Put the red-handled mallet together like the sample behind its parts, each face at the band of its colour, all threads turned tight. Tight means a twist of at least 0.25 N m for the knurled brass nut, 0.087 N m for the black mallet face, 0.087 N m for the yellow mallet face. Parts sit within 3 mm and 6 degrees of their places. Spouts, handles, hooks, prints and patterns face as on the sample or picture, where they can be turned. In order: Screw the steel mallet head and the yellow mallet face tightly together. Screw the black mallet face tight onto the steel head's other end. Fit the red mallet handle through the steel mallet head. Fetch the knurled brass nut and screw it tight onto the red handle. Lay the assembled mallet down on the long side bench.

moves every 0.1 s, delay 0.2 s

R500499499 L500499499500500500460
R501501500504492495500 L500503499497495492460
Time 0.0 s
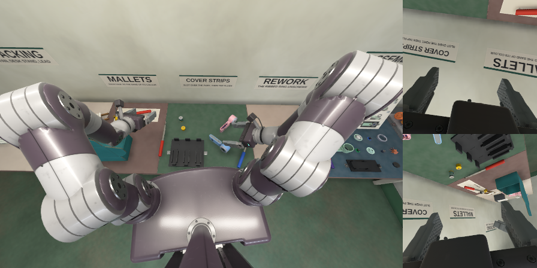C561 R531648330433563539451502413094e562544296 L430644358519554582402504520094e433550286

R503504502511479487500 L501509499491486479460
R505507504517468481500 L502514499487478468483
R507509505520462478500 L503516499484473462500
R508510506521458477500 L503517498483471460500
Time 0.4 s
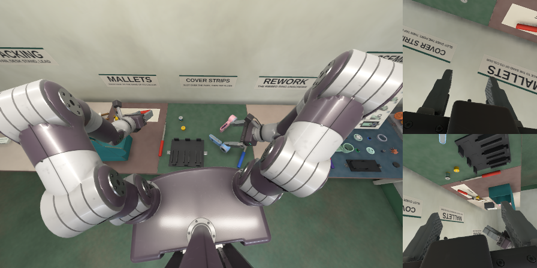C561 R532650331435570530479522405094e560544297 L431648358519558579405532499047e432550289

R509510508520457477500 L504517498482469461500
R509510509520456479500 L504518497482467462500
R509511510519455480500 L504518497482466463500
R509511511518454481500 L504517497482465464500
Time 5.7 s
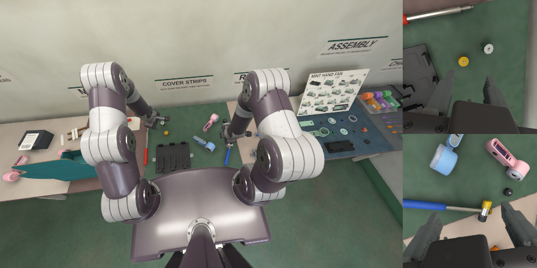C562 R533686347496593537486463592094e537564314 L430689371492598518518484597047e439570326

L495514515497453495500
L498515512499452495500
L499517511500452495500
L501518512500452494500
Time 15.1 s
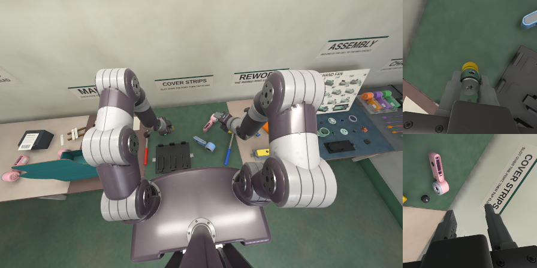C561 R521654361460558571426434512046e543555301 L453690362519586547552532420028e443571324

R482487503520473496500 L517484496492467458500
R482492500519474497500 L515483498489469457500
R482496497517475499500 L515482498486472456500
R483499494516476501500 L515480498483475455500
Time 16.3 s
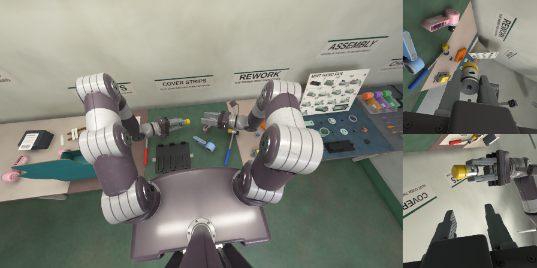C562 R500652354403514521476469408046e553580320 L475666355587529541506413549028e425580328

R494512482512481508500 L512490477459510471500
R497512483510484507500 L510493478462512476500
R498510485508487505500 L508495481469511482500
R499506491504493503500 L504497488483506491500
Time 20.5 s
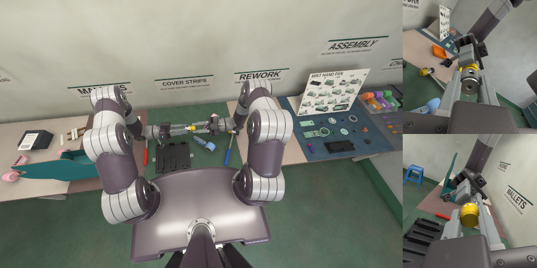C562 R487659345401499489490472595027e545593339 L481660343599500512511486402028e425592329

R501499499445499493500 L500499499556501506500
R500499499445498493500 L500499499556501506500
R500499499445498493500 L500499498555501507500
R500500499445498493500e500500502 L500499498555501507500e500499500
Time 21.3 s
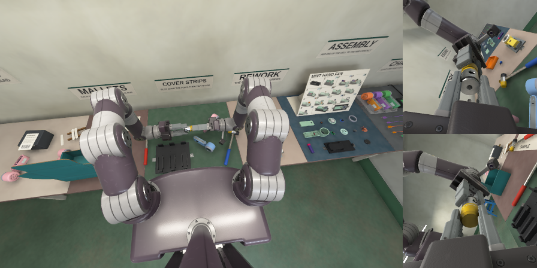C562 R487660345401499488496596529027e545593342 L481660343599500511501599486028e426592327

R501499498445500493500 L500499498555500506500
R500499498445499493500 L500499498555500506500
R500499499445500494500 L500499499556500506500
R500499499445500494500 L500498499556501505500
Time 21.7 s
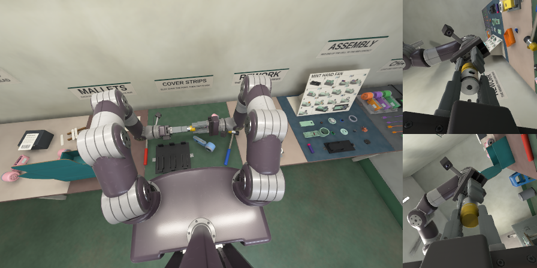C562 R487660345401500488506586449027e545592343 L481661343599501511492577563028e426592325

R500499499448500494500 L500499499552501505500
R500499499468500496500 L500499499532500503500
R500499499489500499500
L500499498502501500500
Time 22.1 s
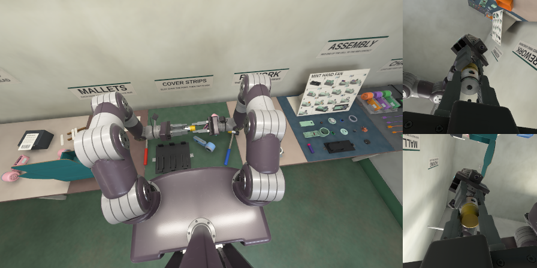C562 R487660345401500489511533406027e545592344 L481661343599500512489519598028e427593323

hold
hold
R501499499500499500512
hold
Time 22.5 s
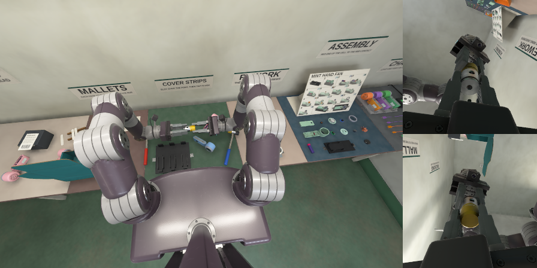C562 R487660345401500489511531406027e545592344 L481661343599500511489517598028e427593323

L500498499
hold
R500499499504500501500 L500499499497500499500
R500499498522500503500 L500499499479499497500
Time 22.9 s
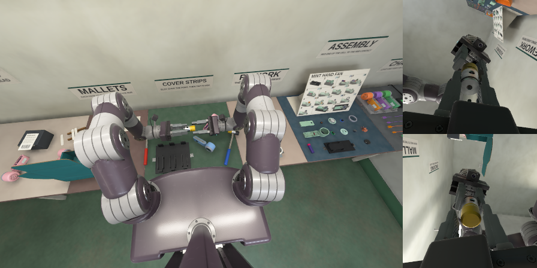C562 R488660345401500488511532406039e546592344 L481660343599500511490518598028e427593323

R500499498540500505500 L500499499460499496500
R500499499549500507500 L501499499451500495500
R500499499551500507500 L501499499450500494500
R500500499551500507500 L500499499450500494500
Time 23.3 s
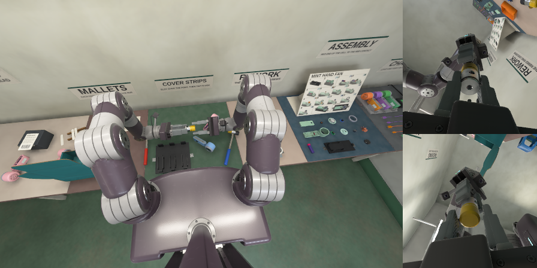C562 R488660345401499488507580440039e545592343 L481660343599500511492570571028e427593324

R500500499550501506500 L500499499450500494500
R500499499550501506500 L500499498449500494500
R500499499551500506500 L500499498450500494500
R500499499551500507500 L500499499450500494500
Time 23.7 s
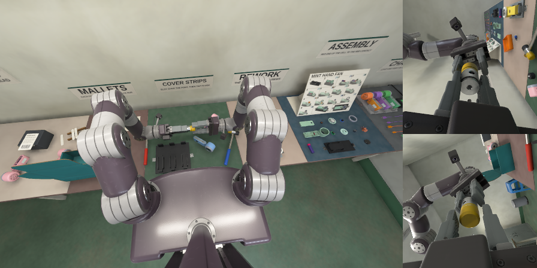C562 R487660345401499489498599511039e545593342 L481660343599500511500600503028e426593326

R500499498547500506500 L500499500453500495500
R501499499530500503500 L500499499470500497500
R501499499511500501500
hold
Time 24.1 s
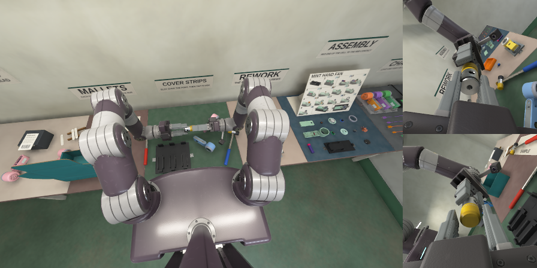C562 R488660345401499488492579561039e545593341 L481660343599500511505588452028e426592327

R500499499499500500460 L501499499500500500500
hold
R500499499500500500500
hold
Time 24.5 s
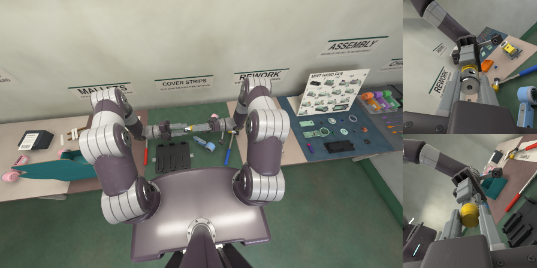C562 R488660345401499488492579561028e545593341 L481660343599500511505587451028e426592327

R500499498497500500500 L500499498504500500504
R500500498478500497500 L500499498522500502500
R500499499458500495500e500501501 L500499499541500505500e500501501
R500499499449500494500 L500499499551500506500
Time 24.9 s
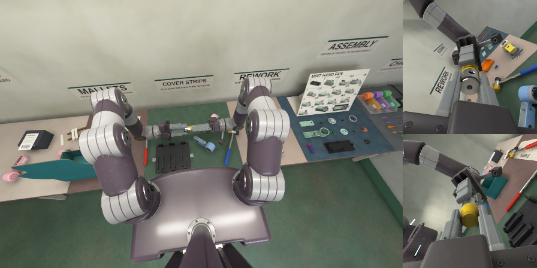C562 R488660345401499488495590542028e545593341 L481660343599500511503596472028e426592327

R500499499448499493500 L500499499552500506500
R500499499448499493500 L500499499552500506500
R500499499450500494500 L501499499550500506500
R500499499459500495500 L501499499542500505500
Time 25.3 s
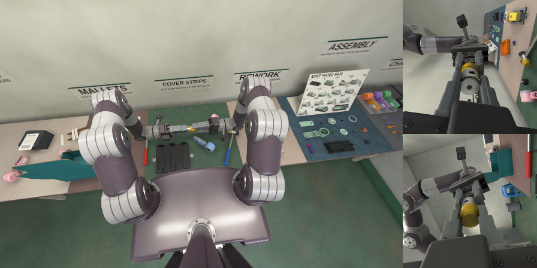C562 R487660345401499488503597475028e545593342 L481661343599500511495592538028e426593326

R500499499470500496500 L501499499531500503500
R500499499477500497500 L500499499523501502500
R500499499482500498500 L500499499518501502500
R500499499490500499500 L500499499511500501500
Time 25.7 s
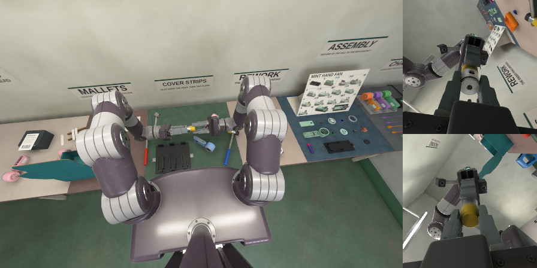C562 R487660345401500488508570429028e545593343 L481661343599500511491559580028e427593325

hold
R500499498499500500500
L500499498501500500500
R500499499
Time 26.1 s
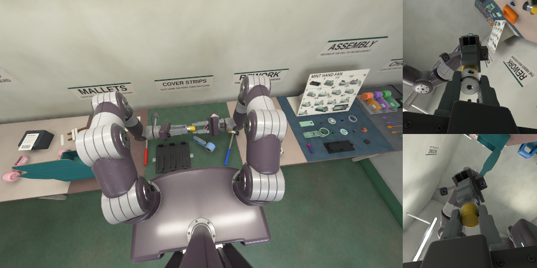C562 R487660345401500488508567426028e545593343 L481661343599500511491554583028e427593325

hold
R500499499499500500500 L501499499502500500500
R500499499495500500500 L501499499505500501500
R500499499491500499500 L501499499508500501500
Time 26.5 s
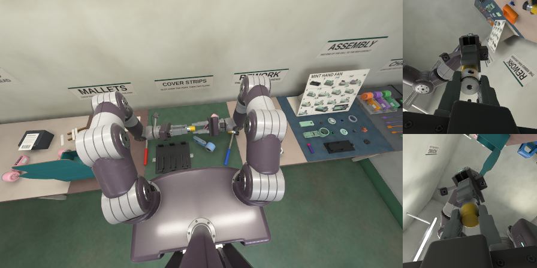C562 R487660345401500488509566425028e545593343 L481661343599500512490553584028e427593324

L500499499507501501500
hold
hold
hold
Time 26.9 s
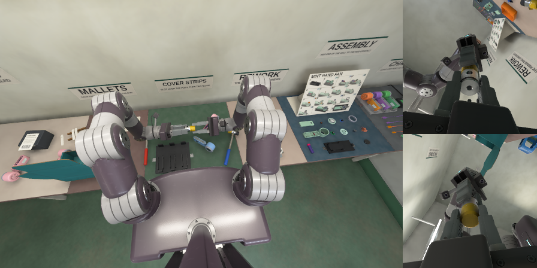C562 R487660345401499488509561421028e545593343 L481661343599501511490547587028e427593324

hold
R501500498
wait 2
L500499499501500499518
hold
R500499499499500500500 L500499499500500500500
hold
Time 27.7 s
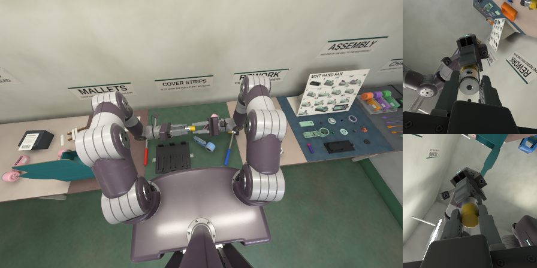C562 R488660345401500488509560421028e546593343 L481661343599500511490547588046e427593324

hold
hold
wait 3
R508499501502500500500 L494499498
R520499503504501500500 L485499497
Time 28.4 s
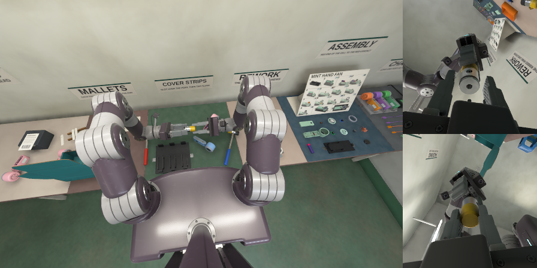C562 R488660345401499488509560420028e545593343 L481661343599500511490547588046e427593324

R525501511516505497500 L479502500491497501500
R520503521534510494500 L479505504477493503500
R515504526546511490500 L485507508466490503500
R511505526550510486500 L494508510461488503500
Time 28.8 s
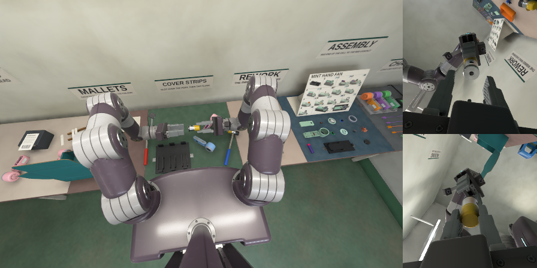C562 R495661348400504494507573432028e553590341 L474662343599503514487556582046e421592322

R510506524550508482500 L499509511459486502500
R511508522549505479500 L501510509459484501500
R513510520548502476500 L500510508460483500500
R514511517546498473500 L500510506460482499500
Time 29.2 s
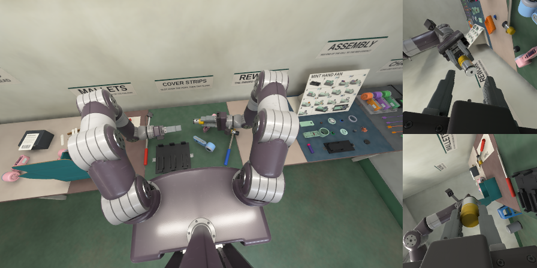C562 R501664360404523518523597496028e555582337 L472666348595518526473590534046e421587322

R514513514544494469500 L499510505460481498500
R514514512542491467500 L499510504461480497500
R514514510539488466500 L499510503462479497500
R514515508536484464500 L498510502463477497500
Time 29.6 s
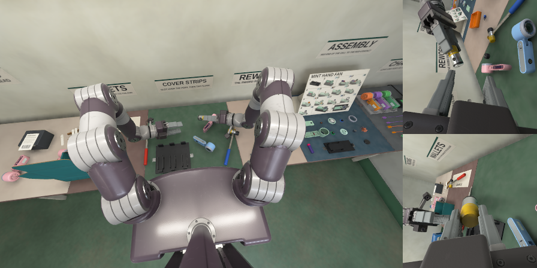C562 R507670368418543537557561556028e552577332 L471671351587535535475592469046e424581322

R514516506534481463500 L498510500464476496500
R514516505531478462500 L498509499465475495500
R514516505528475461500 L498509498466473495500
R514515505526472461500 L498509498467472495500
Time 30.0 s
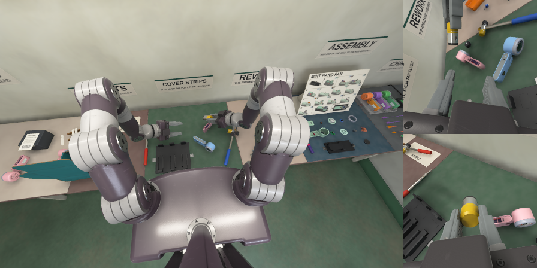C562 R514678372438563547548482586028e548575328 L471676352575554539504555417046e429576322

R515514505523470461500 L498509497468471495500
R515513505520468461500 L498509497469470495500
R515511507517466462500 L498508497470469495500
R515510508515464462500 L498507496472468495500
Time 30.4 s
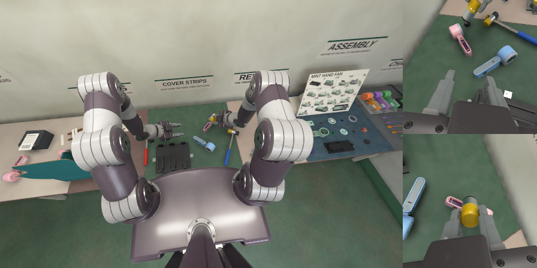C562 R520685374459577549485442580028e544575324 L470680351562568540546509412046e435572322

R516510510512463462500 L498507496473466495500
R518509511507462463500 L498507497474465495500
R522508515498470468500 L497506497476464495500
R527507520488484474500 L497505498478462495500
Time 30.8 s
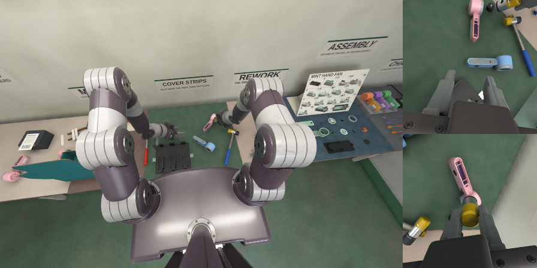C562 R526689378477586546426454549028e540578321 L469683350549579537579478442046e441568323

R525505520485494481500 L498504499482467496500
R520506517485497486500e496499543 L498503499487475497500e507498501
R518508513484497489500 L498501499490479498500
R513508508481496492500 L499501497491481499500
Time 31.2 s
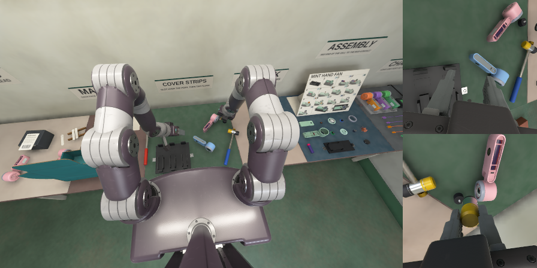C562 R537692386500595531407488535028e538574337 L467685350536587534592462501046e447565322

R506508511481493498500 L499500498491479498500
R504514516483488503500 L498502499490474497500
R502512514487488505500 L498502500492477498500
R501506506494493503500 L499501500496489499500
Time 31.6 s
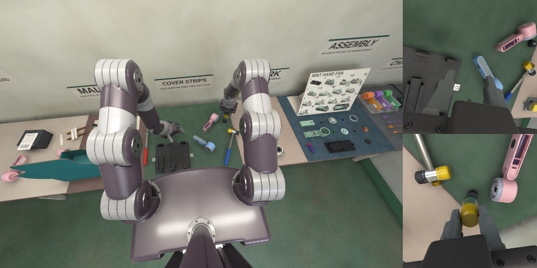C562 R541696392503600504403502526028e540585346 L467685350527591531584462538046e451563322

R500500500499498501500
hold
hold
L500499499
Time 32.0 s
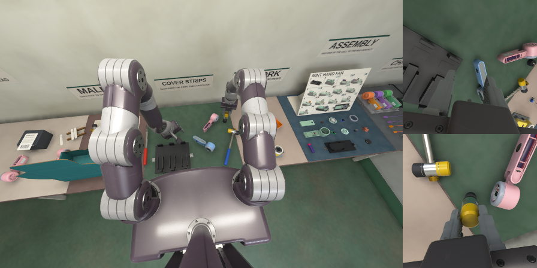C562 R541697393500600499402500519028e541589346 L466685349525592530580463547046e451563322

hold
R500498500
hold
hold
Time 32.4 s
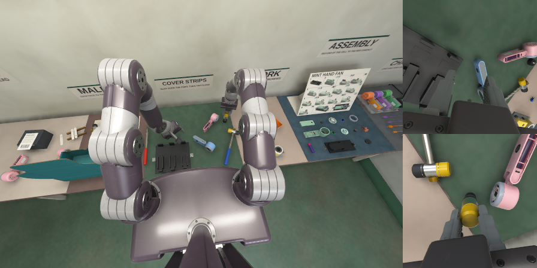C562 R541697394500600499402500520028e541589347 L466685350525592530580463547046e451563322

hold
R500499499
R500500500
R501507503
